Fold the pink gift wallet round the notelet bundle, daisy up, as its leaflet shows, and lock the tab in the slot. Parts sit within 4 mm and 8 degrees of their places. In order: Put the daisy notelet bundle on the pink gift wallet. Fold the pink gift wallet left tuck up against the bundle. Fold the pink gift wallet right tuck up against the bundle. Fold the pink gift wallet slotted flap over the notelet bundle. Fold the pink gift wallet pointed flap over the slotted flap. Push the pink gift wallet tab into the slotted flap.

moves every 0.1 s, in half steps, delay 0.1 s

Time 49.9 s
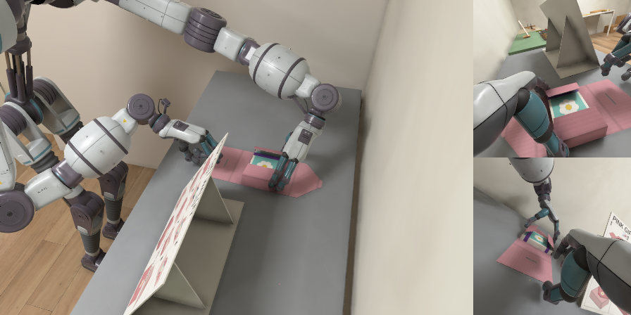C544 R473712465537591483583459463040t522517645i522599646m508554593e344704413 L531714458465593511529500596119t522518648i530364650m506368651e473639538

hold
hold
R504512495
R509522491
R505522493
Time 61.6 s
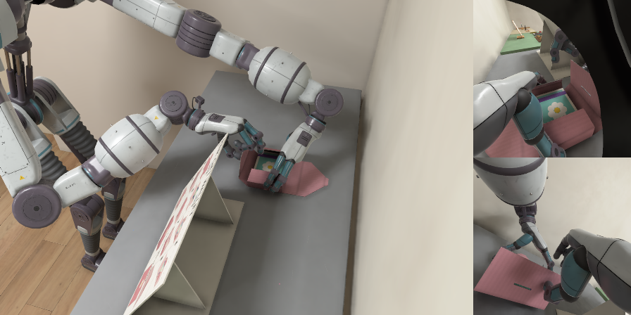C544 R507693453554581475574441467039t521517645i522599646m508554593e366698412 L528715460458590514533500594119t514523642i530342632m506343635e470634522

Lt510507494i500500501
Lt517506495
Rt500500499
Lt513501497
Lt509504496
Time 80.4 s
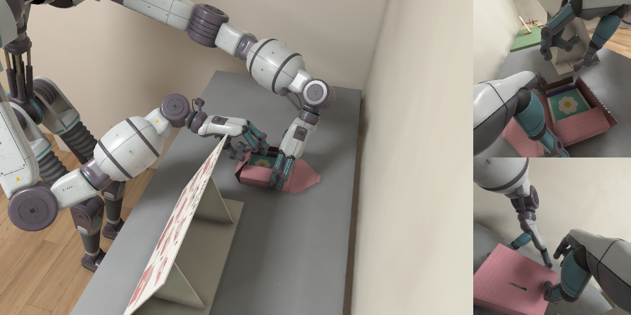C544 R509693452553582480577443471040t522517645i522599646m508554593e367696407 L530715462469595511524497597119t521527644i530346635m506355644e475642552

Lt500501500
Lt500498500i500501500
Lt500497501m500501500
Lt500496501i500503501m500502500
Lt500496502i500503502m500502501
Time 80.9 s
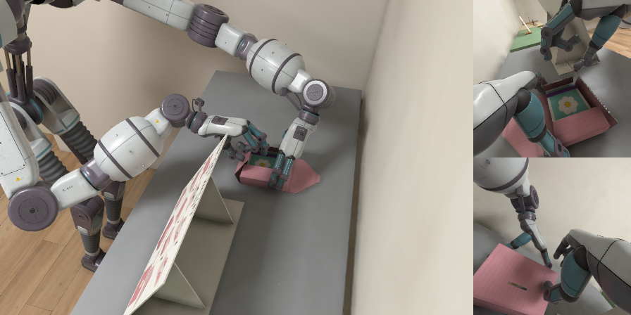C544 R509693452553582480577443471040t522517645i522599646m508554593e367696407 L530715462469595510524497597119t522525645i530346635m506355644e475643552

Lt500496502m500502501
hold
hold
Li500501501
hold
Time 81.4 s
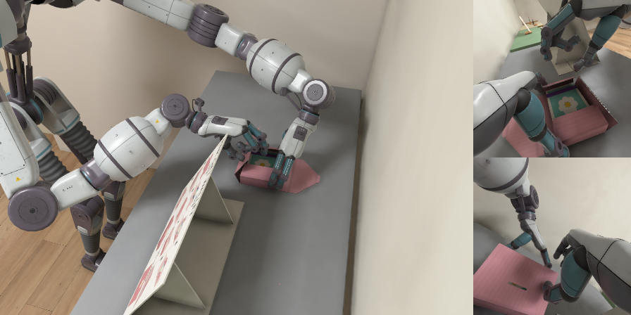C544 R509693452553582480577443471040t522517645i522599646m508554593e367696407 L530715462469595510524497597119t522520647i530349637m506357645e475643552

Lt500501499m500500501
L501500502t499503498m500499500
L502500504t500508496i500501501m500496498
L502500504t500512495i500501502m500494496
Lm500494496
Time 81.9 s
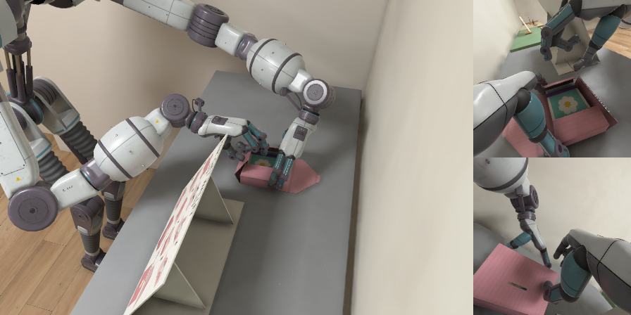C544 R509693452553582480577443471040t522517645i522599646m508554593e367696407 L530715462469595510524497597119t521523645i530349638m506356645e475643552

Lt500506497i500501503
Lt500503498i500501502
hold
hold
hold
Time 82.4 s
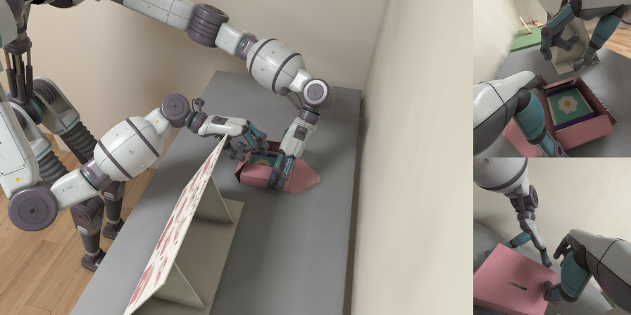C544 R509693452553582480577443471040t522517645i522599646m508554593e367696407 L530715462469595510524497597119t522534640i530350640m506350641e475643552

L500506496i500501500
R502502499 L499510494i500502500
R512510498499498498500 L499508494i500501500
R521518498498496496500
R523520497497496495500 Li500499500
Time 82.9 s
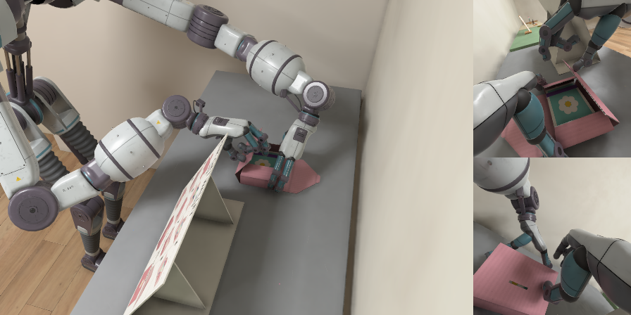C544 R510694451554582480577442472039t522517645i522599646m508554593e367696408 L530716461469595511524497597119t521534640i530351640m506350641e474643551

R521520496498498492500
R516522496498498492500t501499500
R512526498498500492500
R508522498
R505520497497500495500e494504501
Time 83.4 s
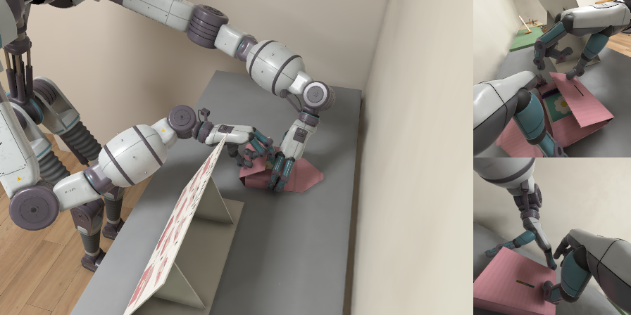C544 R515699451559578479574438474039t522517645i522599646m508554593e366697409 L530716461469595511524497597119t521534640i530350640m506350641e474643551

R504510498
R502506499t501499500
hold
hold
L499500498
L499500494
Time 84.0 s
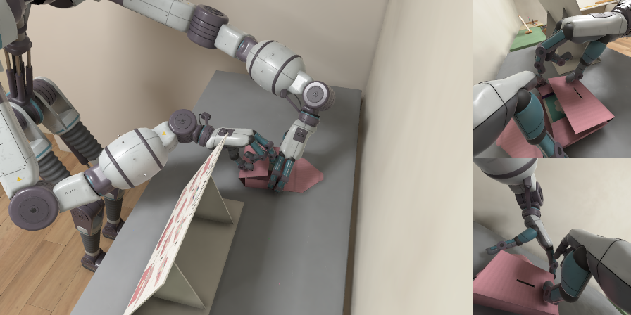C544 R515701451560577479573436475040t522517645i522599646m508554593e365697409 L530716461469595510524497597119t521534640i530350640m506350641e474643551

hold
L501500497
R500508500 L507496501
R502512499t500499501 L518490500
R502510499 L541480497495496494500e504476487
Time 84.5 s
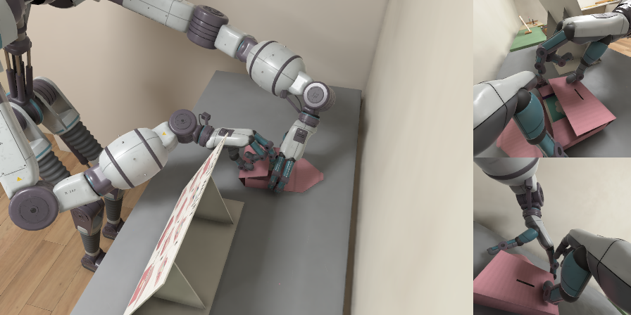C544 R515702451560577479573436475039t522517645i522599646m508554593e365697409 L530716461469595510524497597119t521534640i530350640m506350641e474643550

L561474495492488484500e510474502
L579470504493478483500e511476512
R502506499t500497501 L579468509496474488500e507478510
L552482509498480492500e510486511
Rt500495501 L519494501500492496500e503496510
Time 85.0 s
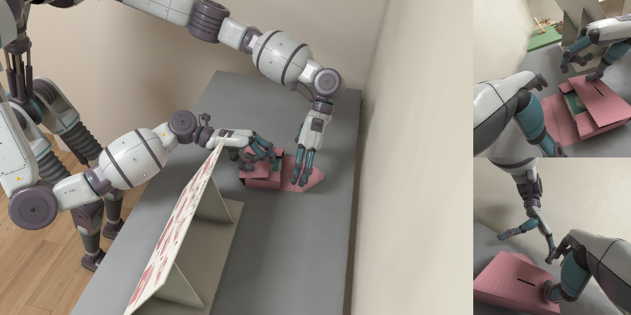C544 R515702451560577479573436475037t522519645i522599646m508554593e365698410 L546709461477597503511500599119t521534640i530350640m506350641e476636548

Le501502506
hold
hold
Rt500494500
L504502498
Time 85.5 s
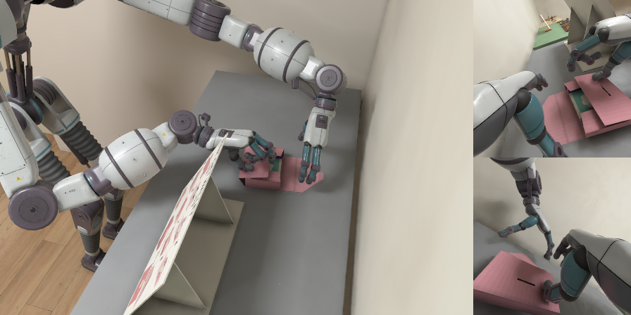C544 R515702451560577479573436474038t522519645i522599646m508554593e365697410 L548708461479598502507500600119t521534640i530350640m506350641e477636549

hold
Rt500494501 L501500497
hold
hold
hold
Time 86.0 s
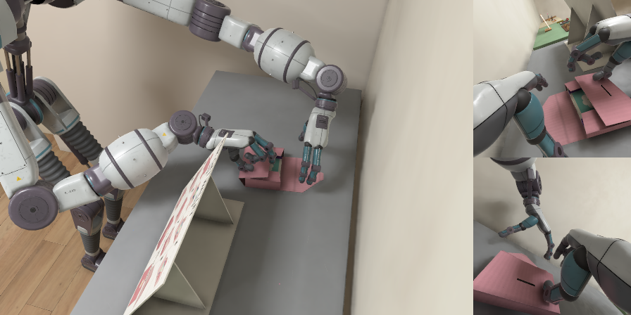C544 R515702451560577479573436475039t522518644i522599646m508554593e365697410 L549708461479598502507500600119t521534640i530350640m506350641e477636549

Li499501500m500501500
Lt500496504i497505505m499514504
Rt500495500 Lt501490507i494513509m500566494
Lt500484510i493512509m502584470
Lt500484508i495516508m503569453
Lt502489505i498510505
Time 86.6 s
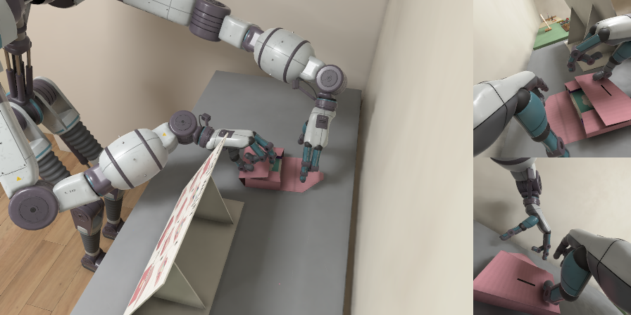C544 R515702451560577479573436475039t522518644i522599646m508554593e365697410 L549708461479598502507500600107t521522649i523362649m506427624e477636549

Rt500496500 Lt500494502
Lm500502492
Rt499497500 Lm500501494
Rt499497500
Rt499498499
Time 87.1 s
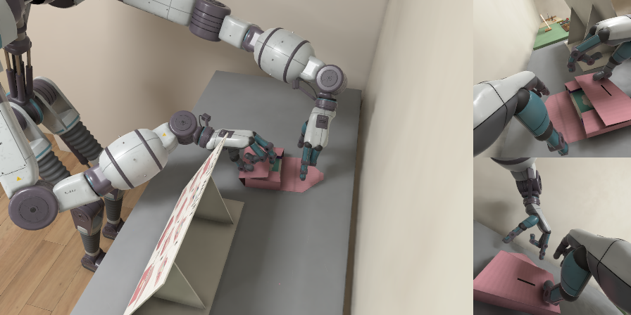C544 R515703451560577479573436475039t522518643i522599646m508554593e365697410 L549708461479598502507500600085t522513652i522373654m508445594e477636549

hold
Rt499497500
Rt499496501
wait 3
Rt500496500
Rt500495500
hold
hold
Rt499495500
hold
hold
Rt500495501
hold
Rt500494500
hold
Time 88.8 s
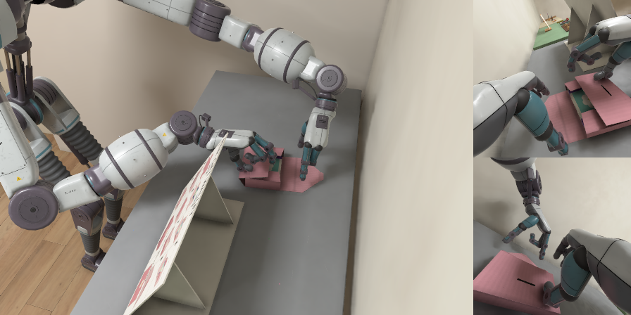C544 R515703451560577479573436474042t521514642i522599646m508554593e365697410 L549708461479598502507500600084t522513652i522373654m508445593e477636549

hold
Rt499494500
hold
Rt500493501
Rt500492501
Rt500492501
Rt500491500
Rt500493500
Rt500490500
Rt500494500
Rt500490500
Rt500495500
Rt501494500
Rt501495500
hold
Rt501491501
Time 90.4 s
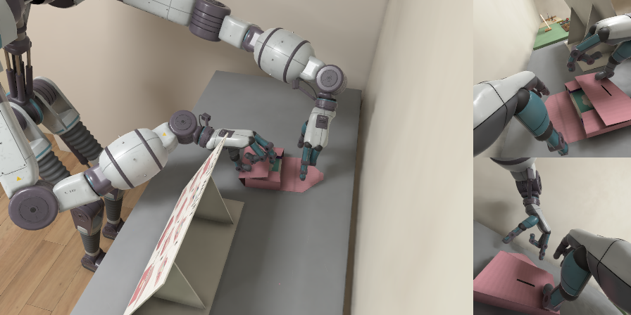C544 R515702451560577479573436475046t521510641i522599646m508554593e365697409 L549708461479598502507500600084t521513652i522373654m508445593e477636549

Rt501494500
Rt501495500
hold
Rt501491501
Rt501494500
Rt501495500
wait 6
Rt501493500
Rt500495500
hold
Rt500494500
Rt500495500
Rt501492501
Rt501496501
hold
hold
Rt501495500
Rt501492501
Rt501495500
hold
hold
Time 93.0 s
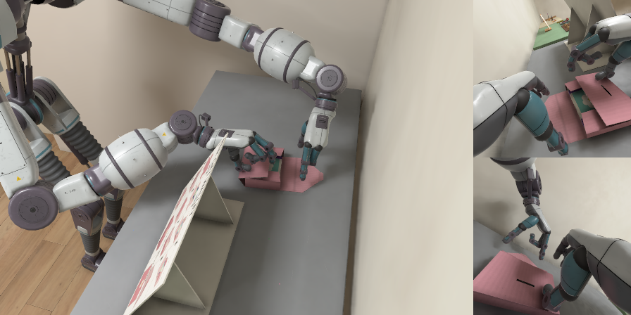C544 R515702451560577479573436475046t521510641i522599646m508554593e365697409 L549708461479598502507500600084t521513652i522373654m508445593e477636549

hold
hold
Rt501492501
Rt501495500
hold
Rt500496500
hold
Rt500495500
Rt501492501
Rt500495500
Rt501494501
hold
Rt501495501
Rt500496500
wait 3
Rt501492501
Rt501495500
Rt501496500
hold
hold
Rt501494500
Rt500496500
hold
Rt501495501
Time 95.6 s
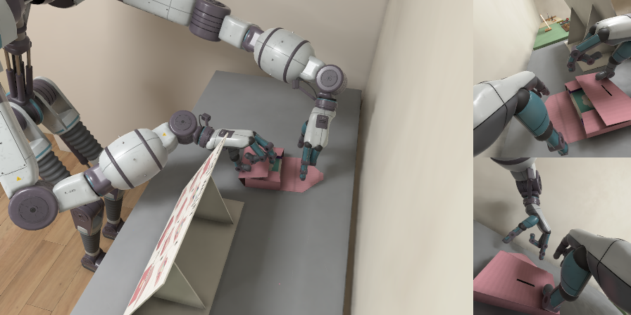C544 R515702451560577479573436475047t521510641i522599646m508554593e365697409 L549708461479598502507500600084t522513652i522373654m508445593e477636549

Rt501496501
Rt501496500
Rt501492501
Rt500496500
Rt500495500
Rt500496500
hold
Rt501495500
Rt500496500
Rt501495500
hold
hold
hold
hold
hold
Rt500495500
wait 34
Rt500496500
hold
hold
hold
hold
hold
hold
L512502498507486501500t500493502i500502501
L524502499512474501500t500489501i500506501
L528500497514468502500t500487501i500509501
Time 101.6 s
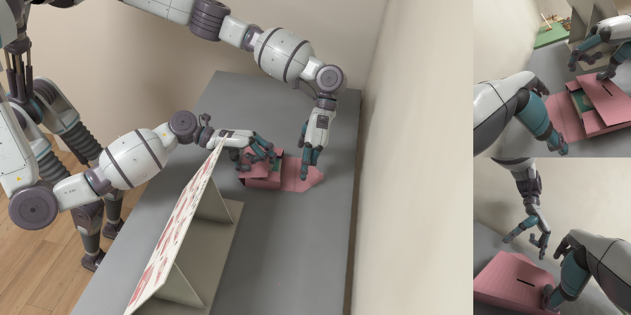C544 R515702451560577479573436475047t521509640i522599646m508554593e365697409 L549708461479598503504498600083t522512652i522373654m508445593e477635548

L528502497516466501500t500488500i500510500
L526502498516468501500t499490500i499509500
L524502499513468500500t499490500i499509500
L521502498513466500500t500491498i499510500
L521504498514466502500t501490492i500511494
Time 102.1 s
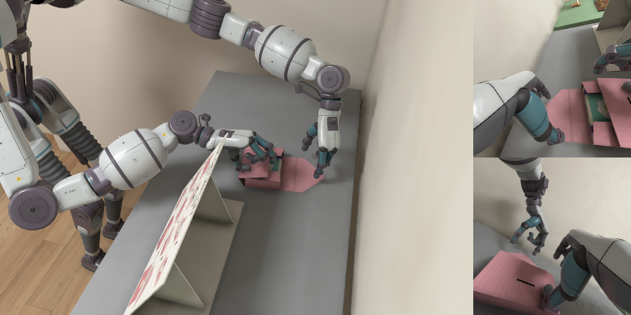C544 R515702451560577479573436474047t521509640i522599646m508554593e365697410 L556708461475596509474484595056t521493653i521389655m508445593e477632546

L521504496513468502500t501496497i501508493
L518506495513468502500t500497494i500503495
L514506497511468503500t500499497i500501497
L513506500511466503500e502486487
L512506501512466505500t497500499e502486487
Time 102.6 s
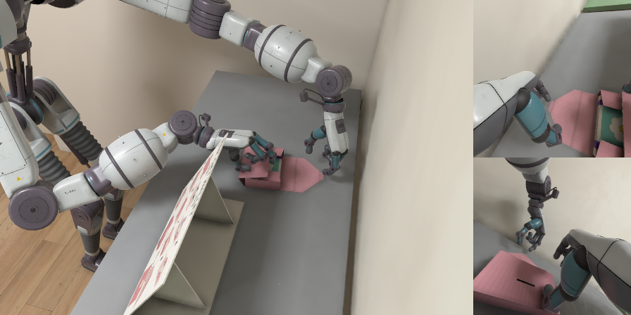C544 R515702451560577479573436474047t521509640i522599646m508554593e365697410 L560709460469594511448473581040t522483646i522400648m508445593e477630542

L511504499510466506500t500500499e499490485
L506512499508466507500t501500500e498498488
L506510499507468505500e496496488
L501522497507470505500
L499530494505474504500
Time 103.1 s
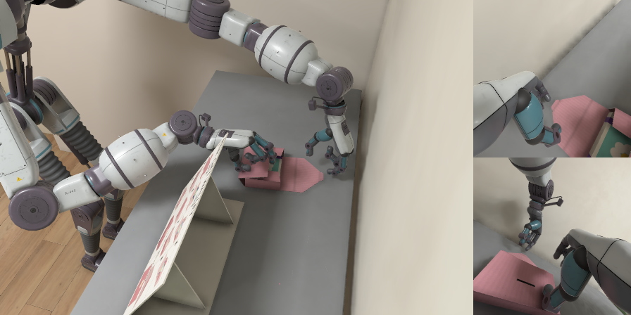C544 R515702451560577479573436474047t521509640i522599646m508554593e365698410 L562711460460591508428463558040t522483645i522401647m508445593e477628538

L497530495502486504500
L499520498501496502500
L500510500
hold
Li500498500
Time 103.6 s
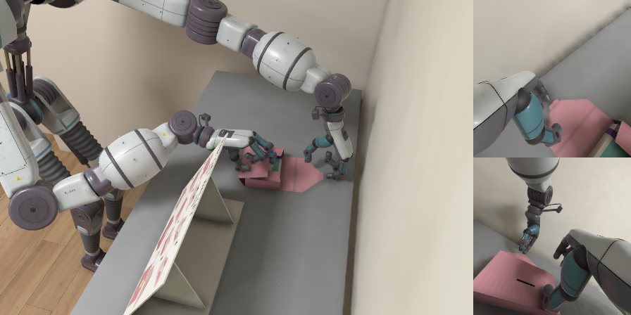C544 R515702451560577479573436474047t521509640i522599646m508554593e365697410 L562716459456590504422460548039t522483645i522403646m508445593e475629533

Li500497500
Rt499496500
L490506503
L480506506i499496501
L479506507
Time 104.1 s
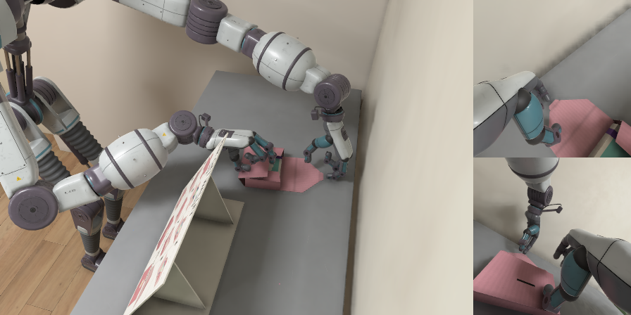C544 R515702451560577479573436474047t521509640i522599646m508554593e365697410 L562716459457590504422460548039t522483645i522402646m508445593e476630535

L482506505
L488506502
L493502499
Rt501496500 L496496500
Rt501496501 L496488500i500500501
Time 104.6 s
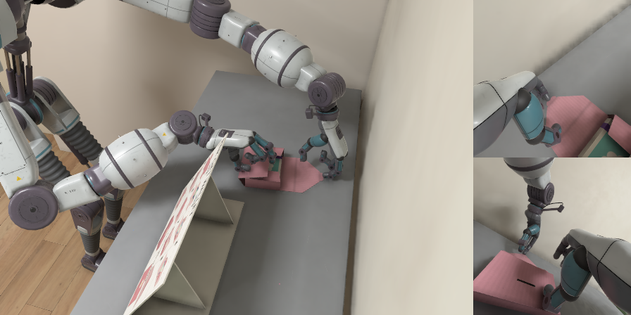C544 R515702451560577479573436474047t520509640i522599646m508554593e365697410 L558715460457590504422461548041t522483645i522399646m508445593e478630543

L496478500i500501501
L496470500i500503501
L491464500i501504500
L488456502i501505500
L481446503501502502500i501506499e514468540
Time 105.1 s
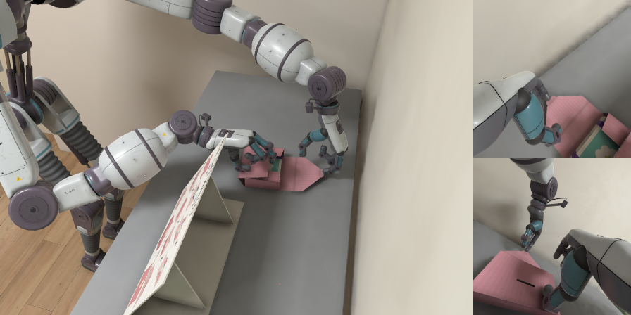C544 R515702451560577479573436475048t521509640i522599646m508554593e365697409 L557709460457590504422460548042t522483645i521396648m508445593e479627548

L475442504501506502500i501507499e513464543
L463440508501510502500i501507499
L458444511499514503500i501506499
L478462509499516503500
L509486504499518503500
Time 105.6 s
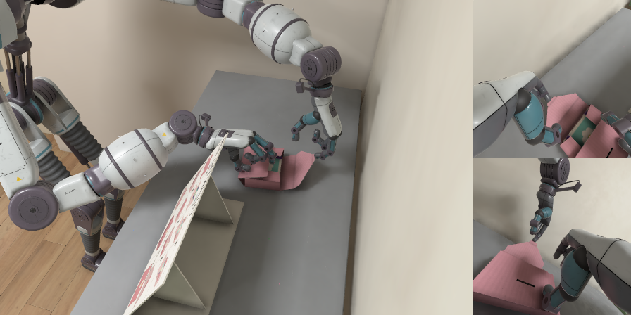C544 R515702451560577479573436475048t521509640i522599646m508554593e365697409 L549694462458590507425460553039t522483645i522402646m508445593e482619560

L540512495501516502500i500501500
L562532490501512502500i500498500
L563550487499508498500i500497501
L552568491497506495500
L534580496496504493500i500498500
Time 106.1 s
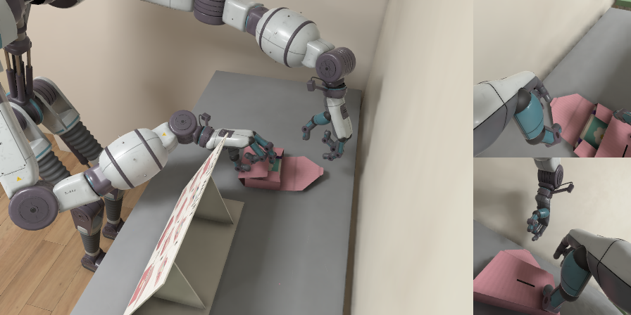C544 R515702451560577479573436475048t521509640i522599646m508554593e365697409 L559697461458590512432460562039t522483645i522403646m508445593e480621544

L518582500496500493500
L510570502496498493500
L505544502
L504518500
hold
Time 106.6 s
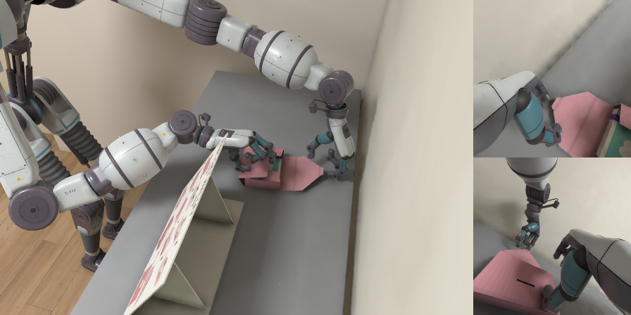C544 R515702451560577479573436475048t521509640i522599646m508554593e365698409 L564715461462592509432465564040t522483645i522401646m508445593e475629531

hold
hold
hold
hold
L486506503500514500500
L472510508499526498500e513510556
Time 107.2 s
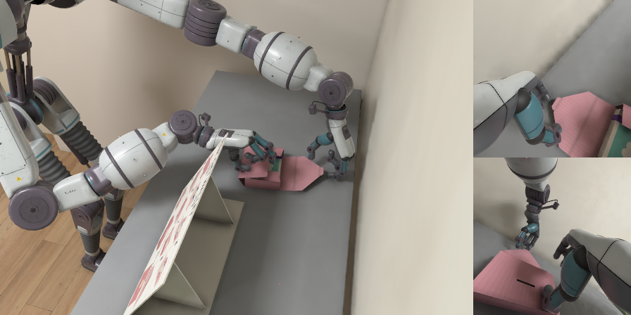C544 R515702451560577479573436475048t521509640i522599646m508554593e365697409 L564715461462592510431465564040t522483645i522401646m508445593e474629530

L478514509491524491500e519516594
L491512509483514484500e515522612
L494514510476504481500e510530619
L493514508475498482500i499499501e502530612
L494514505476494483500
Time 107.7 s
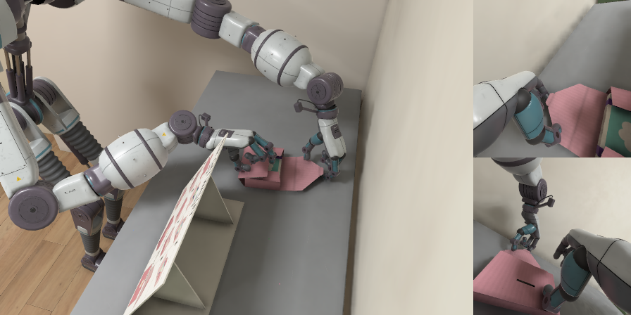C544 R515702451560577479573436475048t521509640i522599646m508554593e365697409 L560717462475597506439479577040t522483645i523402646m508445593e478634553

L493514504479494486500
Rt500496500 L488510504486496491500
L483508502491498496500
L483506502
L486506503i500501499
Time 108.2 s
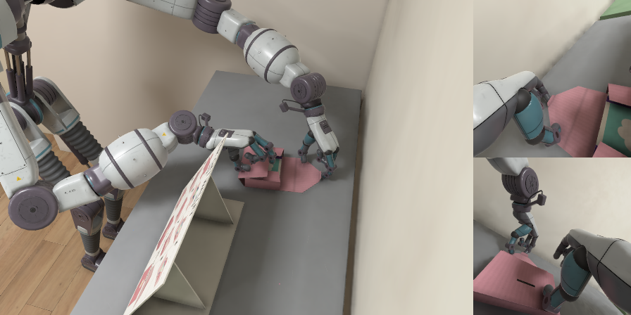C544 R515702451560577479573436475048t521509640i522599646m508554593e365697409 L558719462486599491435498576040t522482645i522399647m508445593e477639570

L491504500t500502500i500502499
L499504498501500502500
L516502496511502508500t500503500
L529498491520506517500i500503500
L527496491525506523500t500501500
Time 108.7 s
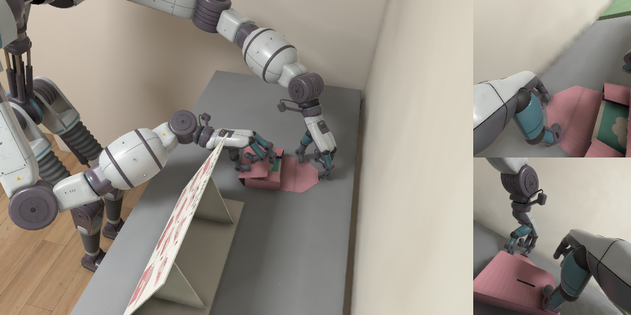C544 R515702451560577479573436475048t520509640i522599646m508554593e365698409 L558719463484598493436495576040t522483645i522401646m508445593e477638569

L515494490527506522500t500499500
L507496496522504516500
L502498499514502509500i499497500
L501500502507502505500i499497500
hold
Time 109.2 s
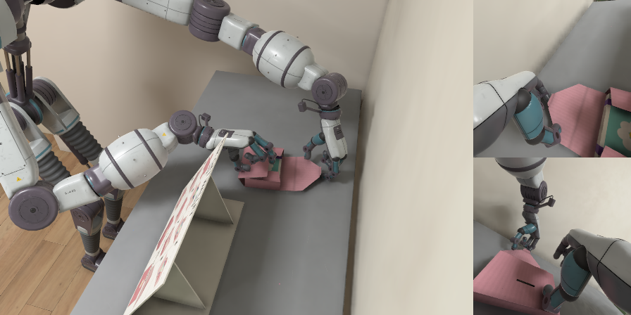C544 R515702451560577479573436474048t521509640i522599646m508554593e365698410 L561717462468594511442471576039t522483645i522403646m508445593e477632543

Li499498501
Li499498501
Rt501496500 L500502500503500501500i499497501
L489502501510502506500
L479498502515502512500
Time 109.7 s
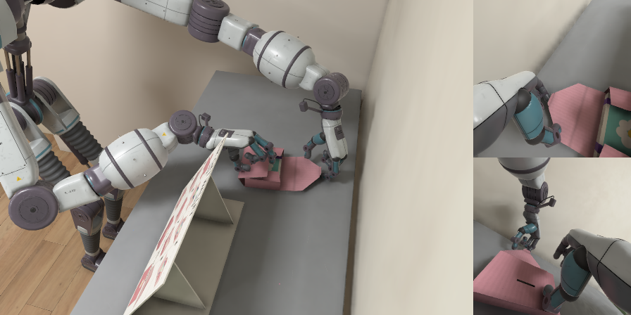C544 R515702451560577479573436475048t521508640i522599646m508554593e365697410 L560716462467594513443469576040t522483645i522402646m508445593e476632540

L474480507513502511500
Rt501498501 L474458511507502505500
L471438522i500501500e528468598
Rt500497501 L455432526
Rt500496501 L440436527
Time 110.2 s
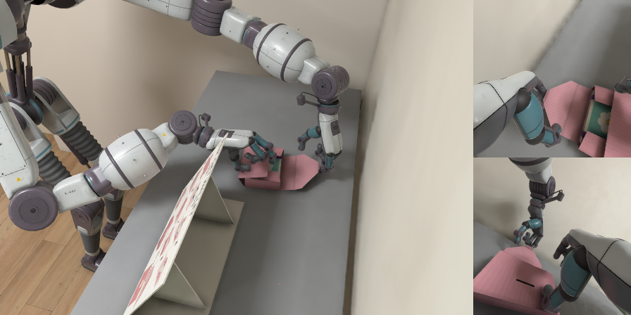C544 R515702451560577479573436474048t521508640i522599646m508554593e365697409 L554708465463590521446460574041t522483645i522399647m508445593e479627548

L426446527i500502499
L422462527e505482597
L419478526e500486583
L426494523i500502500e497494567
L438510519
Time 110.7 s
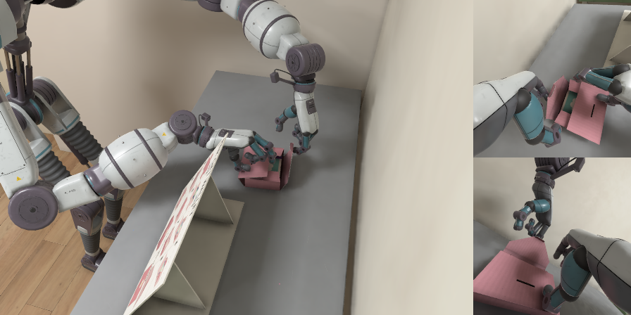C544 R515702451560577479573436475048t521508640i522599646m508554593e365697409 L535696472463591521445461574040t522483645i522400646m508445593e482621575

L451520514
L465524511
L477522508i500501500
L487518505
L494512501
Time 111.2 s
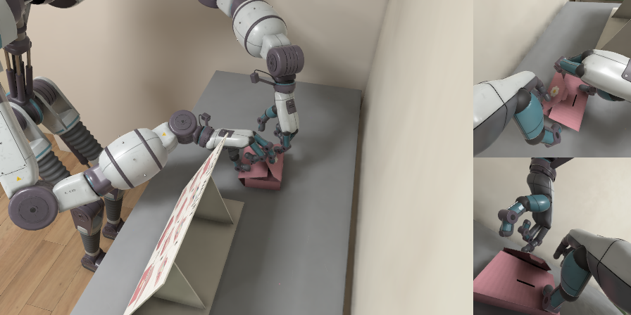C544 R515702451560577479573436475048t521509640i522599646m508554593e365697409 L523700475462590521446461574040t522483645i522401646m508445593e480623585

hold
hold
hold
R504490498500500500500t501494502i500502503 L500502500
R503472501t502487506i500505508 L500504500
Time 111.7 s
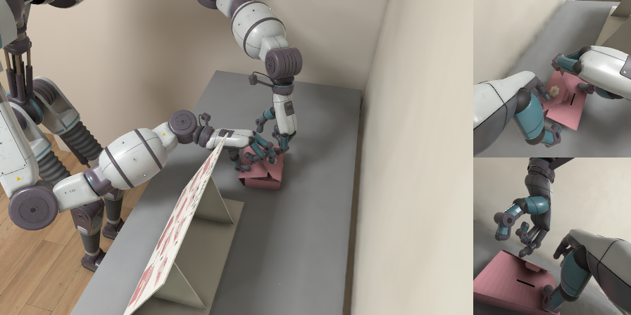C544 R515702451560577479573436475048t521509640i522599646m508554593e365697409 L522701476462590521446460574040t522483645i522401646m508445593e480624585

R487462509t499488507i500506507 Li500499500
R468466521501500502500t499498508i500508504e494498492
R458484524504496512500t497506506i500507501
R465500523507490521500t499508504
R474518520510486528500t503504502 Li500499501
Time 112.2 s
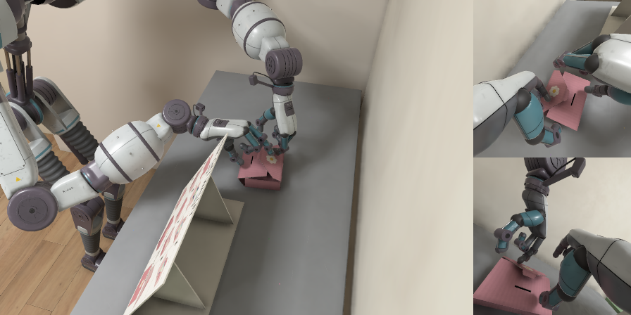C544 R510695454558579480575439475062t520499651i522610654m508554593e365696408 L522701476462590521446460574040t522483645i522401646m508445593e480624585

R486528521510486528500t502502501
R497542520505492518500
R505550518e503504510
R510544511
R514526502 Li499498500
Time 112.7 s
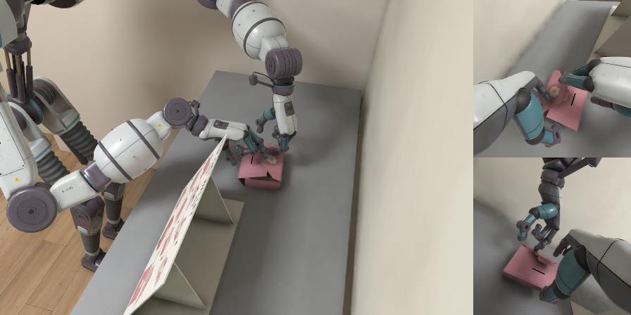C544 R506705460544589489587455479059t521504653i522612654m508554593e367695406 L522702476462590521446460574040t522483645i522402647m508445593e480624585

R511514499
Li499498500
hold
Li499497500
R500500500501500502500
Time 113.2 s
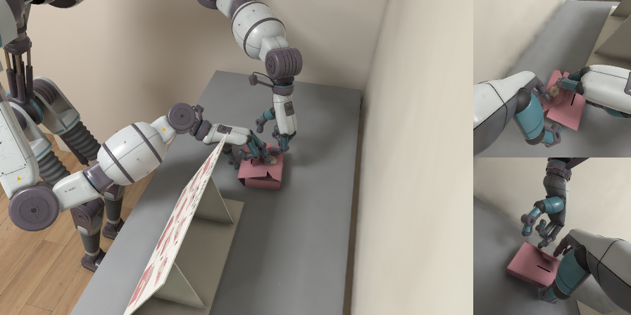C544 R508708460544589489586455479059t521504653i522612654m508554593e367695407 L522701476462590521446460574040t522483645i522401647m508445593e480624585

hold
Li500498500
L504500498
L526496484501500502500
L550494470505500504500
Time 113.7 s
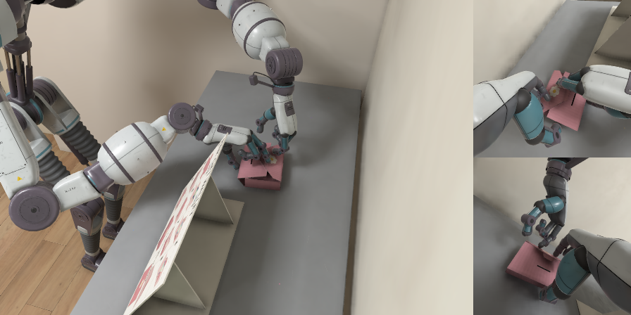C544 R508708460543589489587455479059t521504653i522612654m508554593e367695407 L523701475462590521446460574040t522483645i522400646m508445593e480624585

L564508458512502510500i500501500e510494393
L561524453514502511500e504500369
L529536456511502508500e497510398
L494538467i500501500
L474532484
